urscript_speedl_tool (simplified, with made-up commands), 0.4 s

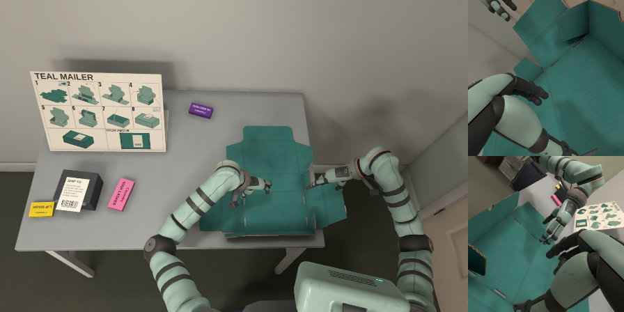R 369 1033 458, -9 100 0, -100 -9 4, 48, tips 13 -2 104, 12 81 104, 5 36 62. L 152 1119 464, 3 100 2, -96 4 -27, 75, tips 13 5 105, 18 -83 106, 4 -83 105. Base. Camera 1974, 6 88 48, 100 -7 0

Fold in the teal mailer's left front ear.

right: speedl(in_tool([-0.043, 0.152, 0.101, 0.15, 0.00, 0.01]), a=5)
right: rq_move(101)
right: set_thumb([0.000, 0.000, 0.000])
right: set_index([0.000, 0.000, 0.000])
right: set_middle([0.000, 0.000, 0.000])
left: speedl(in_tool([0.002, 0.026, -0.062, 0.04, 0.00, -0.25]), a=5)
left: rq_move(18)
left: set_thumb([0.000, 0.000, 0.000])
left: set_index([0.000, 0.000, 0.000])
left: set_middle([0.000, 0.000, 0.000])
set_base([0.000, 0.000, 0.000])
